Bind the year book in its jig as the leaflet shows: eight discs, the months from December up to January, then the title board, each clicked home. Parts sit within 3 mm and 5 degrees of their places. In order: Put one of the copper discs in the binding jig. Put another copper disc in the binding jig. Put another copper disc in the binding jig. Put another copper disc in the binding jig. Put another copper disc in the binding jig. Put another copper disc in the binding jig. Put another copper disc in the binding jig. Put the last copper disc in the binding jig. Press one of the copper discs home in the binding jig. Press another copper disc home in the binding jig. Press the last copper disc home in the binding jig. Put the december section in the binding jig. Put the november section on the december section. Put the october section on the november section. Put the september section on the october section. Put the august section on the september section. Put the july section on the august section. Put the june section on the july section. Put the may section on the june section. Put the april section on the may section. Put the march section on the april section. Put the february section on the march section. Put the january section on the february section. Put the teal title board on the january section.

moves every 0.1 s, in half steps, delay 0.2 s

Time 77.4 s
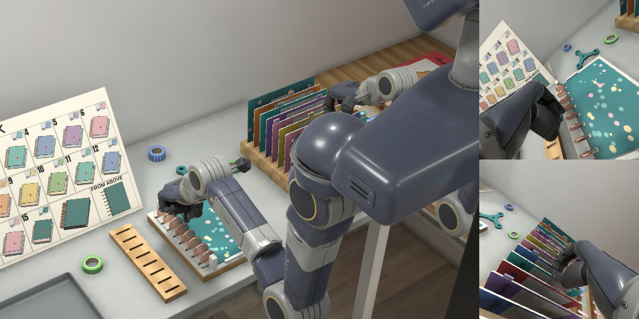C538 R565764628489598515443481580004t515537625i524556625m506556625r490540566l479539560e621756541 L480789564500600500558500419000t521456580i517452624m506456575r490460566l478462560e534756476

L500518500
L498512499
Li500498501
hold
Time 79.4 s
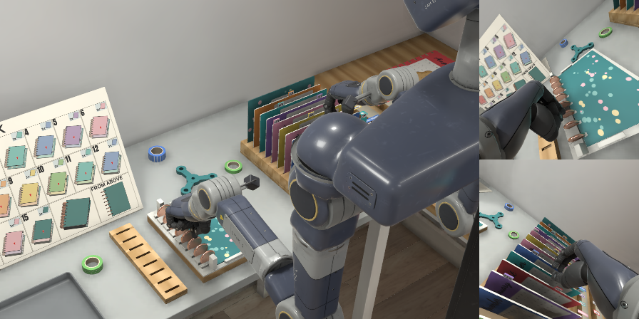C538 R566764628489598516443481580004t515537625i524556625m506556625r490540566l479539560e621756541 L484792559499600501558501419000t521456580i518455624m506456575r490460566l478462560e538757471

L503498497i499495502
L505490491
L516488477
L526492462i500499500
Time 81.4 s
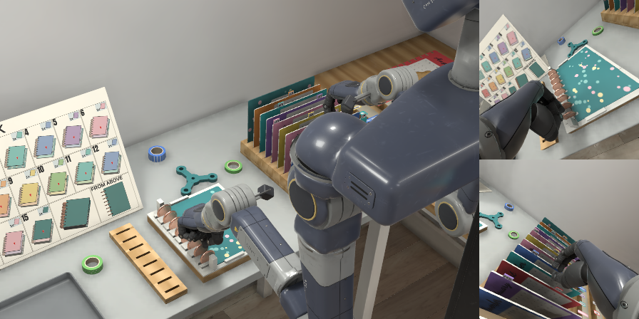C538 R565763628489598516443481580004t515537625i524556625m506556625r490540566l479539560e621756541 L492791548500600501558501419000t521456580i517450625m506456575r490460566l478462560e545756460

L499518502
hold
Li500498501
hold
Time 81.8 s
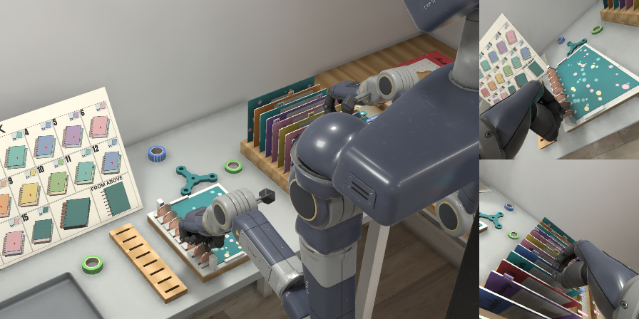C538 R565764628489598516443481580004t515537625i524556625m506556625r490540566l479539560e621756541 L491792549499600501558501419000t521456580i518455623m506456575r490460566l478462560e545756460

Li499497501
Li499496501
L503498497i499495502
L501486498
L487470516
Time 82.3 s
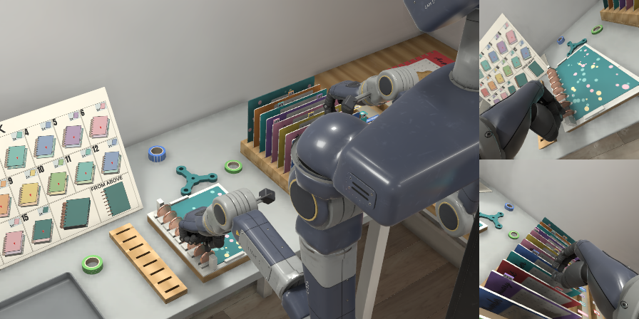C538 R565764628489598516443481580004t515537625i524556625m506556625r490540566l479539560e621756541 L491792548500600501558501419000t521456580i517454624m506456575r490460566l478462560e545756460

L475460534i500499500
L466466545i500502500
L461476554
L458482558
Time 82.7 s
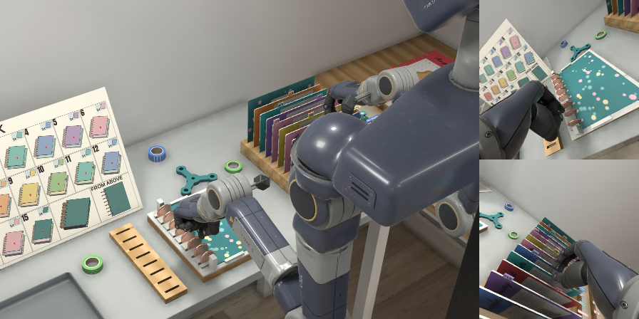C538 R565764628489598516443481580004t515537625i524556625m506556625r490540566l479539560e621756541 L487785555500600500558501419000t521456580i517450625m506456575r490460566l478462560e539757469

L461488554
L476492532
hold
hold
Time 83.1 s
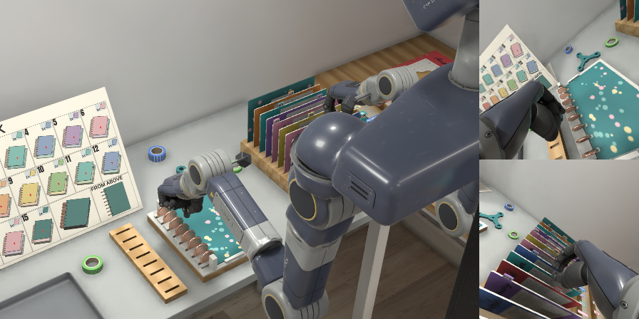C538 R565764628489598515443481580004t515537625i524556625m506556625r490540566l479539560e621756541 L479783566500600500558500419000t521456580i517453624m506456575r490460566l478462560e531755481

hold
hold
hold
L500502500
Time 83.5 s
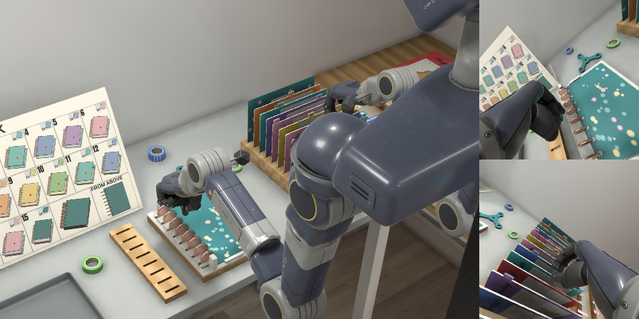C538 R565764628489598516443481580004t515537625i524556625m506556625r490540566l479539560e621756541 L479783566500600500558501419000t521456580i517453624m506456575r490460566l478462560e531755481

hold
hold
hold
R501512498
R501524498
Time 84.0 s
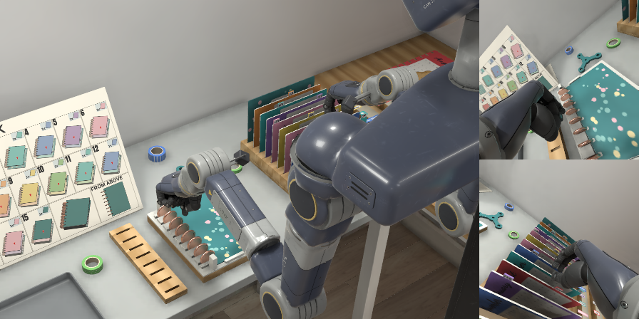C538 R565764628489598516443481580004t515537625i524556625m506556625r490540566l479539560e621756541 L479783567500600500558501419000t521456580i517453624m506456575r490460566l478462560e531755481

R501524498
R501520498
R501516496
R502514494
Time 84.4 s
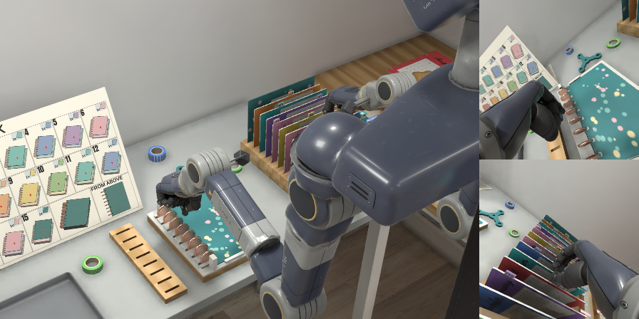C538 R565768628489598515443481580004t515537625i524556625m506556625r490540566l479539560e622756539 L479783567500600500558501419000t521456580i517453624m506456575r490460566l478462560e531755481

R505512494
R506508492
hold
hold
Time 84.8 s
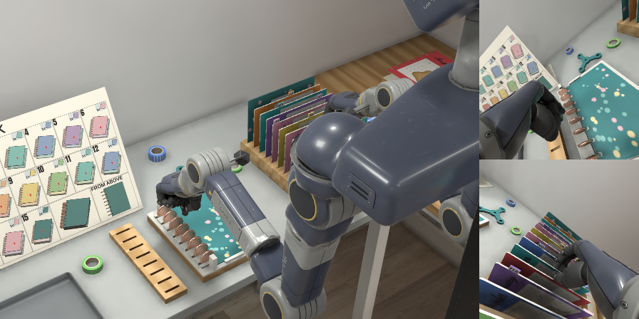C538 R566771627489598516443481580004t515537625i524556625m506556625r490540566l479539560e623756537 L479783566500600500558501419000t521456580i517453624m506456575r490460566l478462560e531755481

hold
Rt500506499i500496500m500496500
R501500498
R500494500494500495500m500495500
R499482502483500489500t500504499i499499500m500498499
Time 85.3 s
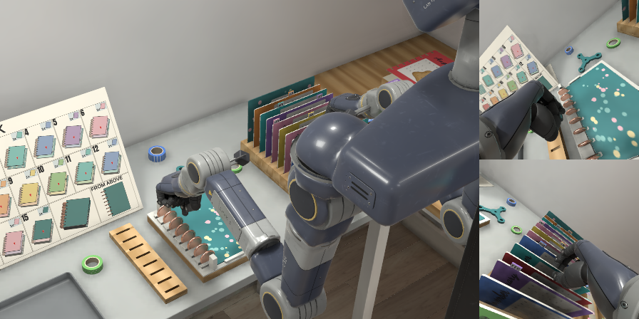C538 R566772627489598516443481580000t515539625i524555625m506554625r490540566l479539560e623756536 L479783567500600500558501419000t521456580i517453624m506456575r490460566l478462560e531755481

R497464503479500485500t501512496i498496498m499495497r500500498l500500498
R497450503483500486500t502519492i498493497m499493495r500500497
R496430499489500491500t502521491i498492496m499491495r500500497l501500497
R495406493r500500497 L501498496
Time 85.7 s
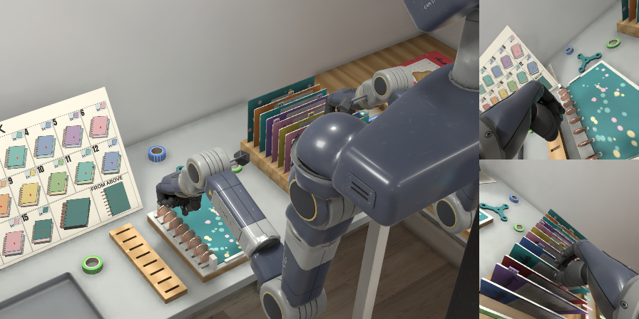C538 R566766627497600504442495581000t515541625i523554625m506553625r490540565l479539559e618754549 L479783567500600500558501419000t521456580i517453624m506456575r490460566l478462560e531755481

R495392491498500499500t502519492i498491496r500500497l501501497
R495388491r500500497
R488396490496504499500i498491497r500500497l500500498
R475410483493510496500r500500497l500500498
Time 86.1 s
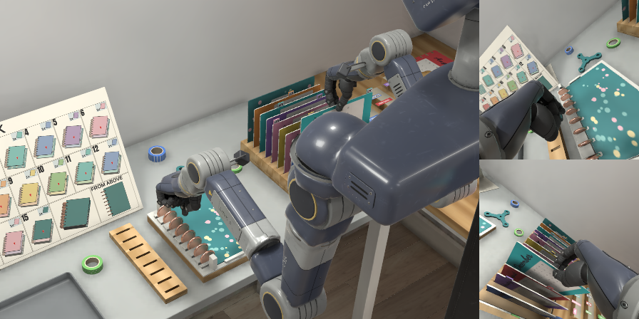C538 R565746626500600500442500581000t515542624i524554625m506553625r490540562l479540556e612748564 L479783566500600500558501419000t521456580i517453624m506456575r490460566l478462560e531755480

R472438480491512495500
R475470483490512497500r500501498l500501498
R480492484490514497500
R481498485491514495500
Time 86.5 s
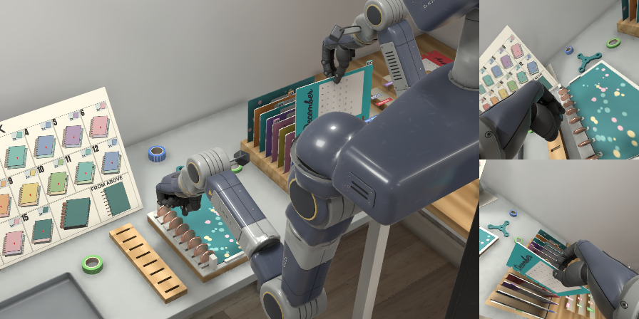C538 R560729623502600495448505585000t515542624i523554625m506553625r491540559l479540553e603739574 L478783566500600500558501419000t521456580i517453624m506456575r490460566l478462560e531755480

R474492487491512498500r499501499l500501499e503476531
R473490489491512498500e548460565
R475502483485518493500e573436588
R466512472476528491500r500501499l500500499e559414589
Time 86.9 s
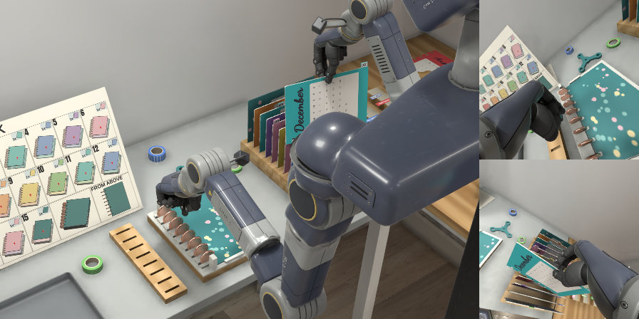C538 R554728619503599487457513589000t515542624i523554625m506553625r490541557l478542552e606734581 L478783566500600501558501419000t521456580i517453624m506456575r490460566l478462560e531755480

R455514466472536490500e520408570
R448516463469540493500e484426541
R442524458467540496500e466452519
R440534456467540499500e467470506
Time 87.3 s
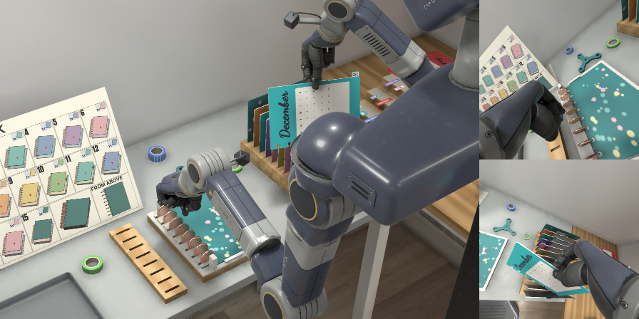C538 R546730613505595469480531593000t515542624i523554625m506553625r490542556l478542551e611716596 L479783566500600500558501419000t521456580i517453624m506456575r490460566l478462560e531755480

R445540460466542503500e475480503
R448544463468542505500e482486500
R448550463468542505500e483496496
R452554464467542506500t501518492r500501500e483518486
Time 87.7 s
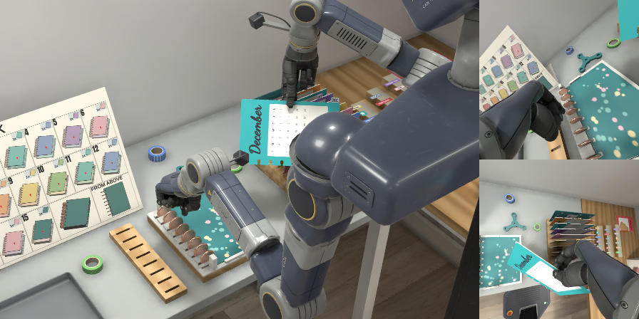C538 R532738603492584446508554583000t515542624i523554625m506553625r490542556l478542551e605711597 L478783566500600500558501419000t521456580i517453624m506456575r490460566l478462560e531755480

R457558465468542508500e488538477
R461562468471542513500
R469564472474542520500
R475568474474542523500
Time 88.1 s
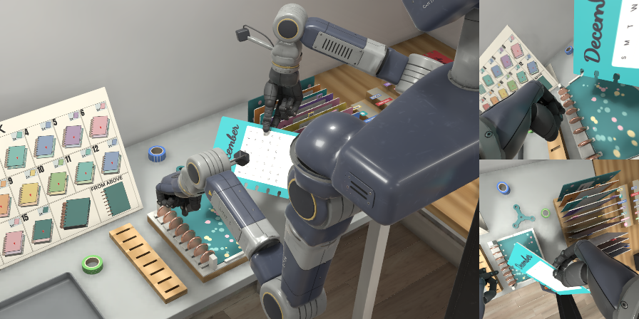C538 R520750595468568434529574561000t515542624i523554625m506553625r490543556l478542551e603718593 L479783566500600500558501419000t521456580i517453624m506456575r490460566l478462560e531755480

R476570475475542521500
R477570474474540520500
R479568475478538518500
R485562483486528514500
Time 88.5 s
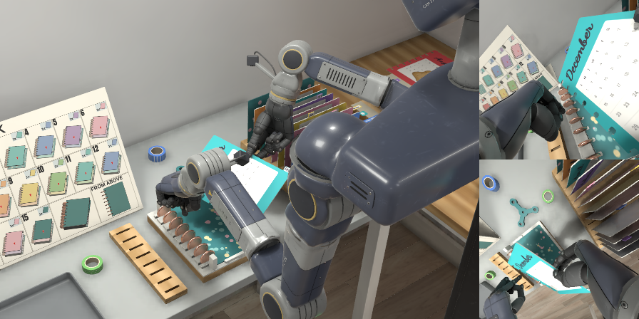C538 R512765590438547437531588535000t515542624i523554625m506553625r490543556l478542551e608734582 L479783566500600500558501419000t521456580i517453624m506456575r490460566l478462560e531755480

R493550489492514509500
R498526496497506503500
hold
R501498498
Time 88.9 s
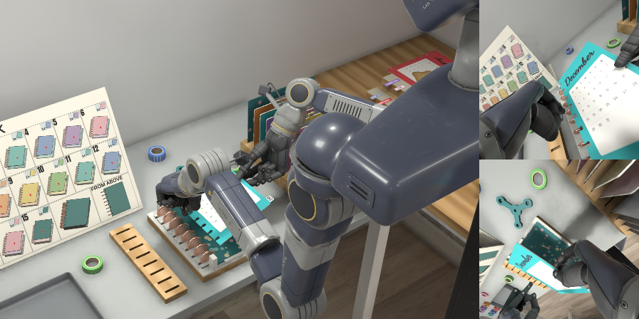C538 R509778587424534445528594520000t515542624i523554625m506553625r490543556l478542551e611741575 L479783566500600500558501419000t521456580i517453624m506456575r490460566l478462560e531755480

hold
R503502497502500501500
R500518497503500503500
R500530497505500504500
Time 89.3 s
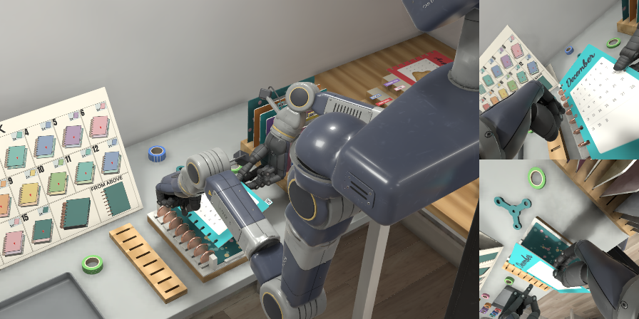C538 R509778587424535446528594520000t515542624i523554625m506553625r490543556l478542551e611741575 L478783566500600500558501419000t521456580i517453624m506456575r490460566l478462560e531755480

R503526500
R504518501502500501500
R503506503
R500500503
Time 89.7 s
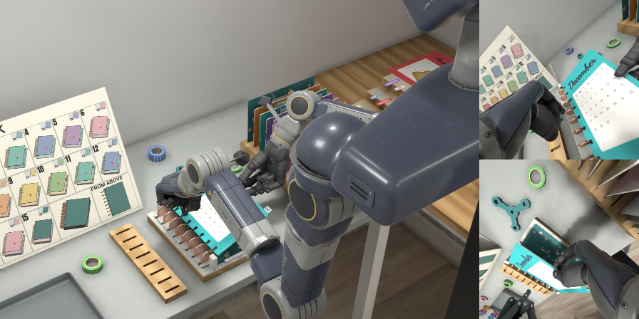C538 R509783587423534446526594522000t515542624i523554625m506553625r490543556l478542551e612742573 L479783566500600500558501419000t521456580i517453624m506456575r490460566l478462560e531755480

R497500503
R499500502
R499500502
R499500502
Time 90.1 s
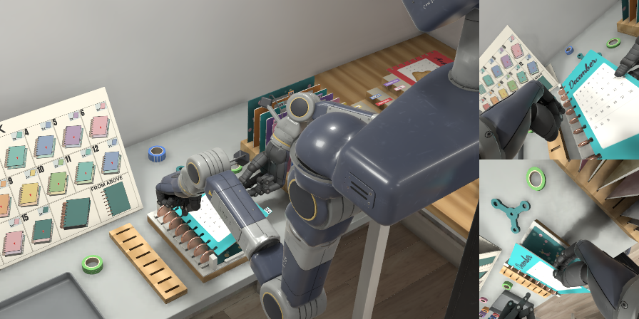C538 R508784588423534446526594522000t515542624i523554625m506553625r490543556l478542551e611742574 L479783566500600500558501419000t521456580i517453624m506456575r490460566l478462560e531755480

R503502497
R504504493
R502512491
R498518493501500498500 L503500500
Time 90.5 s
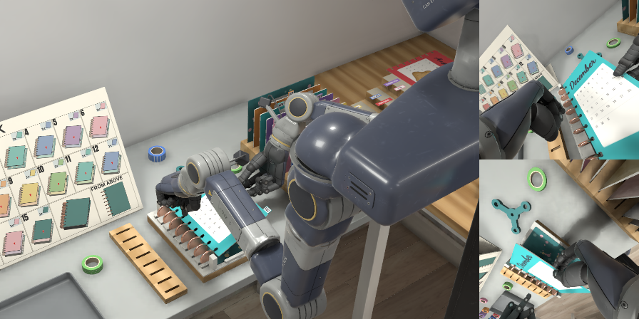C538 R508785588423534446526594522000t515542624i523554625m506553625r490543556l478542551e611742573 L478783566500600500558501419000t521456580i517453624m506456575r490460566l478462560e531755480

R498522496503500497500t501518493 L511506506
R501522498503500497500 L520514511
R504522501503500497500 L524518515
R506522502503500497500 L527518517
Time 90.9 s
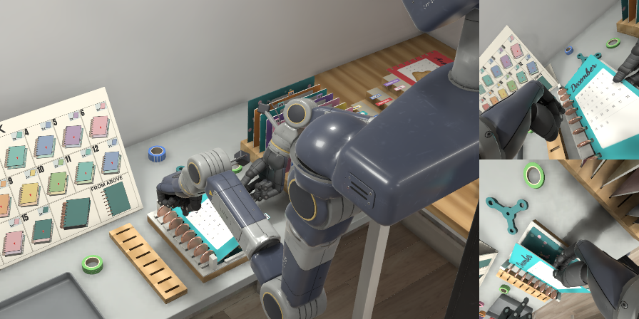C538 R508789588423536447528593523000t515542624i523554625m506553625r490543556l478542551e610742573 L480784567500600501558501419000t521456580i517453624m506456575r490460566l478462560e532755480

R507522501503500497500 L526516516
R506520499 L520514514
R503510500501500498500
R501502498 L504500501
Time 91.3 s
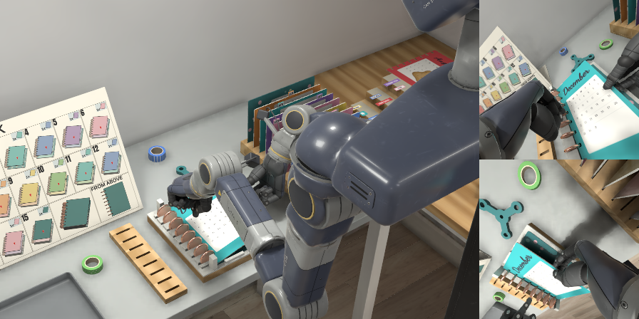C538 R509795588424539447530592525000t515542624i523554625m506554625r490543556l478542551e610743572 L485788571500600500558501419000t521456580i517453624m506456575r490460566l478462560e532755480

L501498498
hold
R501498498
hold
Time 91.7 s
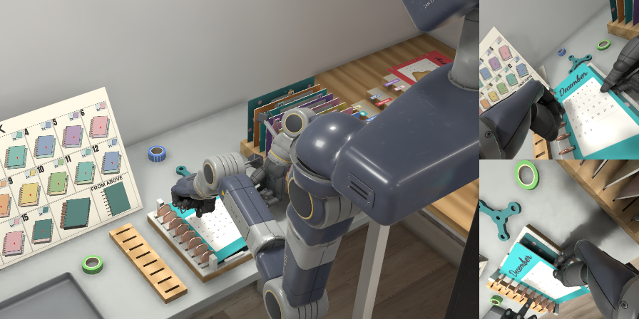C538 R509796588425539447530592525000t515542624i523554625m506554625r490543556l478542551e609743572 L486789572500600500558501419000t521456580i517453624m506456575r490460566l478462560e532755480

L501498498
hold
hold
Rt500512495i499493497m500493496 L503526500
Rt500503499i500498499m500498499 L504552501498502499500
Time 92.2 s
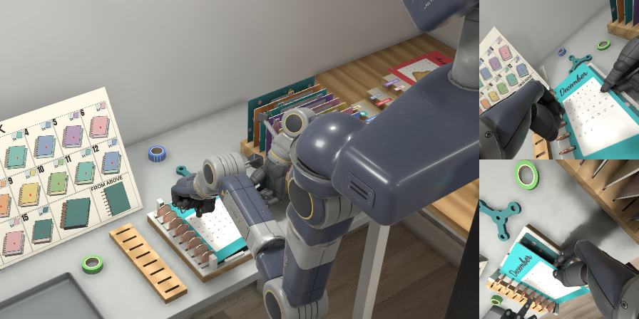C538 R509796588425539447530592525000t515542624i523554625m506554625r490543556l478542551e609742572 L486789572500600500558501419000t521456580i517453624m506456575r490460566l478462560e532755480

Rt500499500i500501500m500501500 L504546498
R503498500t500498500i500503500m499502500 L501524498
R506498502 L501512498
R511500506 L503508497
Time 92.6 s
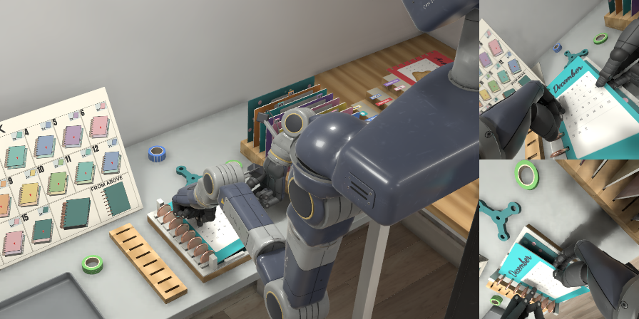C538 R509796588425539447530592525000t515541624i524556625m506555626r490543556l478542551e609742572 L486797572500600500558500418000t521456580i517454624m506456575r490460566l478462560e533756479

R518500510 L503508497
R523492513500498500500i499499500 L503510497
R519460515504484493500e499478530 L501512496i499497501
R516426515510468485500t500499500i500499500r500499502l500499502 L500508497
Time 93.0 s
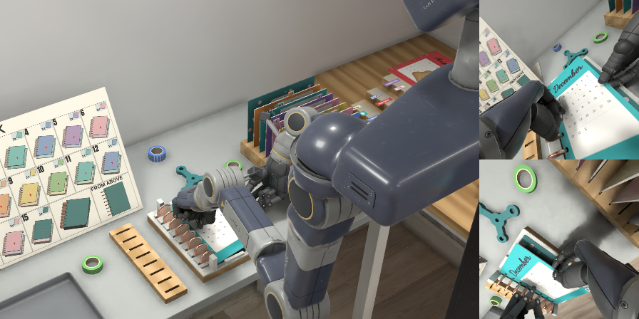C538 R512796590425539447530592525003t515540624i524557625m506557626r490543556l478542551e611743572 L486798572500600500558500418000t521456580i518454624m506456575r490460566l478462560e533756479

R517412517518460481500t500498500m501500500r500497504l500499503
R523414516522456482500r500498506l501498506 L503504497i499496501
R530418517528454481500r500499503l500499504 L503492497
R536420516534452484500r500500502l500500503e492448545 L503476497i499495502
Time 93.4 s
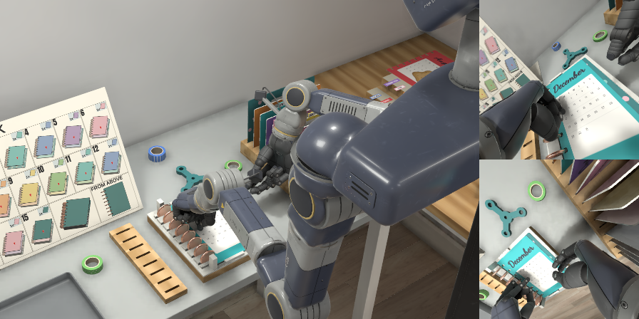C538 R517781594444553436532585542003t514538624i524556625m506556625r490541559l478541553e608733583 L486799572500600500558500418000t521456580i518455624m506456575r490460566l478462560e533756479

R539424516535450485500r500500502l500500502e499448543 L500456497i500497501
R541428516535450485500 L497446495i500499500
R547438515537452486500r500500502 L492444491
R555450514539454490500r500500502l501500501 L484448487
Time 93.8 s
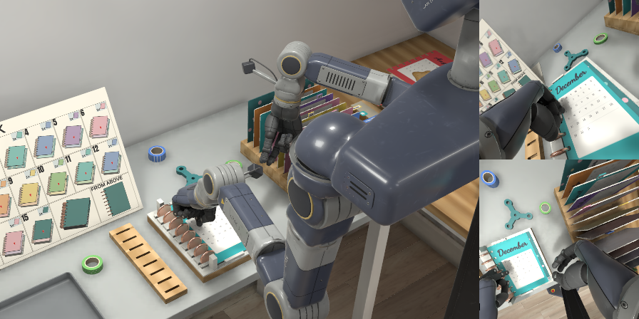C538 R526765598476574438521567571004t514538624i524556625m507556625r490540563l478540558e608723592 L486793572500600500558500418000t521456580i517451625m506456575r490460566l478462560e532756480

R567468516541456500500r500500502 L469462478
R579482518543456507500r500500502e596506506 L460476470
R587494517545458511500l500499501e617514492 L474488479
R590502516544460513500e630520474 L492496491
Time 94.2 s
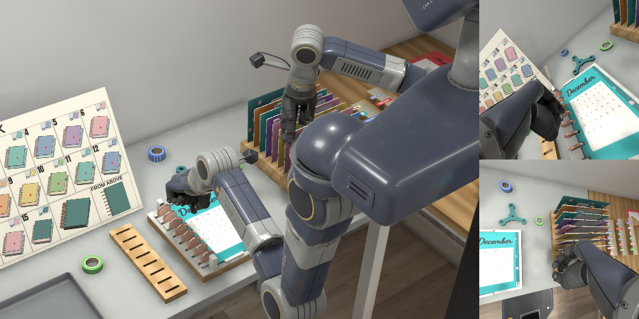C538 R540756603498592460494540592004t514538624i524556625m507556625r490540565l479540559e622721595 L481783568500600500558500418000t521456580i517452624m506456575r490460566l478462560e531755481

R588506515542460511500e635520458
R588506515542460511500e641514437
R585506515541460513500e649492425
R581510514541462513500e646462423
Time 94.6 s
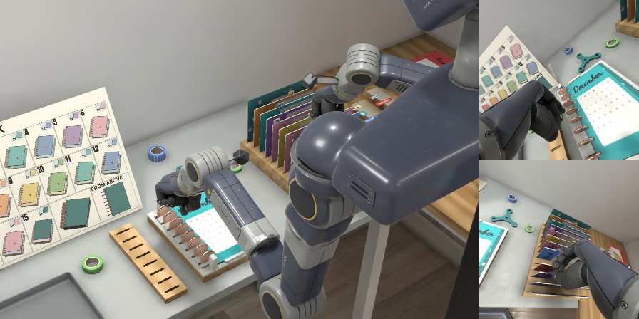C538 R560757608497600493462505592004t514538624i524556625m507556625r490540566l479539560e653725585 L479783566500600500558500418000t521456580i517452624m506456575r490460566l478462560e531755481

R562526512526476509500e600468434
R536540509507492504500
R515530507
R503512503
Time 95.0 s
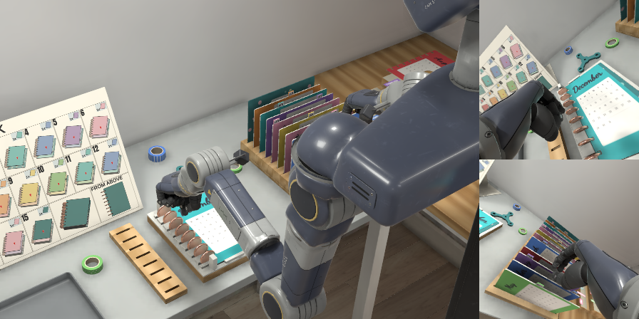C538 R575761612488598516443481580004t514538624i524556625m507556625r490540566l479539560e675720571 L479782566500600500558500418000t521456580i517452624m506456575r490460566l478462560e531755481

hold
hold
hold
hold
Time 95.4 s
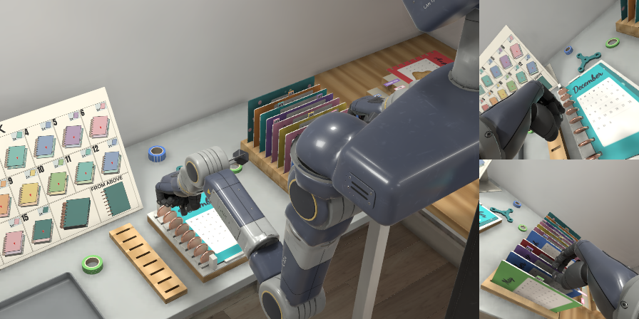C538 R576764613489598515443481580004t514538624i524556625m507556625r490540566l479539560e675720570 L478783566500600500558500418000t521456580i517452624m506456575r490460566l478462560e531755481

R500510497
R500522497501500498500
R501524496
R501520496
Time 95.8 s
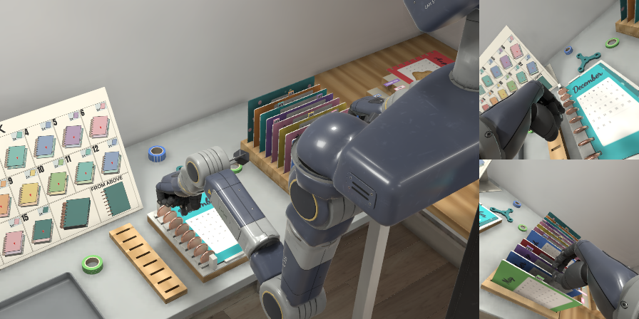C538 R576766613489598515443481580004t514538624i524556625m507556625r490540566l479539560e675721569 L479783566500600500558500418000t521456580i517452624m506456575r490460566l478462560e531755481

R501516496
R504514495
R505510494
R504508493
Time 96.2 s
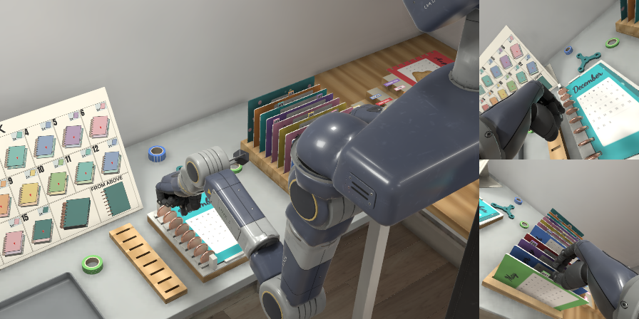C538 R576770613489598516443481580004t514538624i524556625m507556625r490540566l479539560e675723567 L479783566500600500558500418000t521456580i517452624m506456575r490460566l478462560e531755481

R502504494
hold
hold
hold
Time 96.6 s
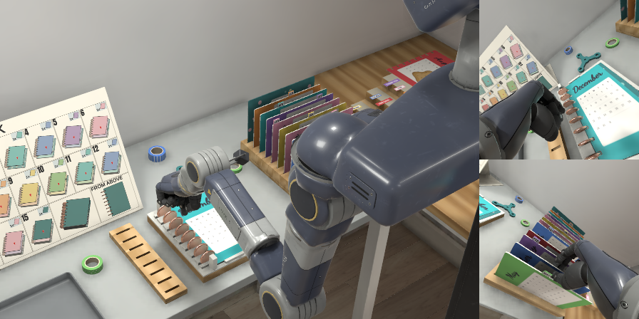C538 R577772612489598516443481580004t514538624i524556625m507556625r490540566l479539560e675724566 L479783566500600500558500418000t521456580i517452624m506456575r490460566l478462560e531755481

Rt501504500i500495500m500495500
hold
Ri500495500m500495500
Rt501503499i499498499m499498499
Rt501511496i498495498m499495497r500500498l500501498
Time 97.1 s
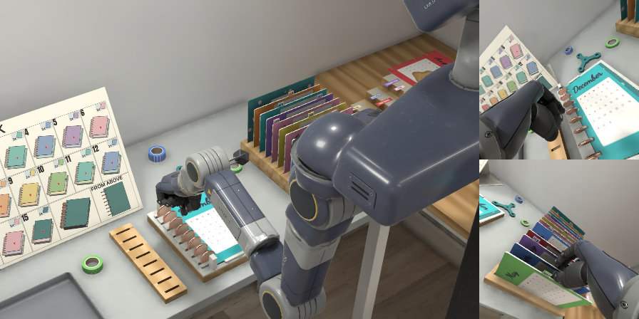C538 R577772612489598516443481580000t515539625i524553626m507553626r490540566l479539560e675724566 L479783566500600500558500418000t521456580i517452624m506456575r490460566l478462560e531755481

R500500497t502519492i498492496m499492495r500500497l501500497
R500492500495500496500t502519492m499491495r500500497l501501497
R499480502483500489500t502519492i498490496m499490495r500500497l501501497
R496464502479500485500r500500497
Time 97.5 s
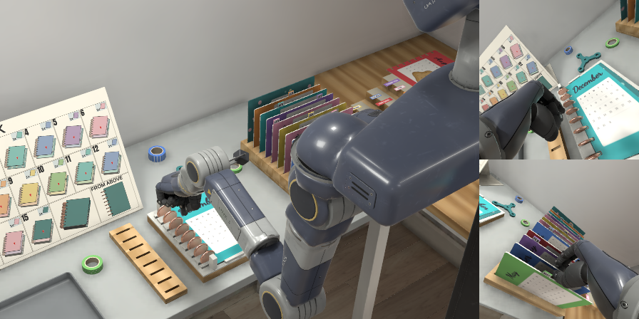C538 R577772612490599514443483580000t515541624i524553625m506553625r490540563l479539557e675723567 L479783566500600500558500418000t521456580i517452624m506456575r490460566l478462560e531755481

R496452502483500486500r500500497l500500498e478448565
R496432499489500491500i497491496r500500497l500500498e483446553
R494406492495500496500e489448542
R493390489m500491495r500501497l500501498e488450537
